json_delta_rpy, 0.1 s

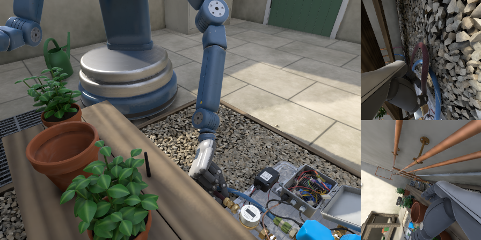R 831 -106 553, 2 100 1, 91 -1 -42, 136, tips 21 -16 175, 30 148 177, 6 149 178, -18 150 173, -40 147 146. L 799 560 91, 51 64 -57, -72 68 13, 3, tips 24 -50 176, 27 -84 180, 9 -64 89, -15 -61 80, -31 -59 72. Camera 1295 485 775, -80 -10 -59, -11 99 -2

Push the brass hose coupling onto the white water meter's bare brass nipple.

{"left": {"position": {"x": 0.7, "y": 1.0, "z": 0.3}, "grip": 0.00}}
